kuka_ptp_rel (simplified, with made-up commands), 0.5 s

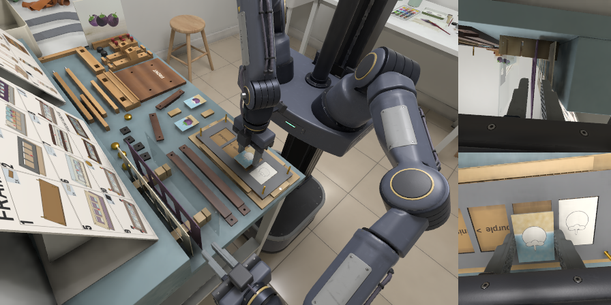R joints -38 54 1 108 -30 34 67, 347 51 50, 0 0 -100, 1 100 0, 49. L joints 36 82 37 39 13 86 -114, 612 203 72, -1 -97 -26, 100 0 -3, 16. Torso joints 538. Base. Camera 742 344 634, -47 -44 -77, -74 67 7

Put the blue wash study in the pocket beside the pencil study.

R: PTP_REL {A1 -0.44, A2 0.50, A3 -0.47, A4 0.66, A5 -0.22, A6 -1.16, A7 0.58}
R: GRIP(43.2)
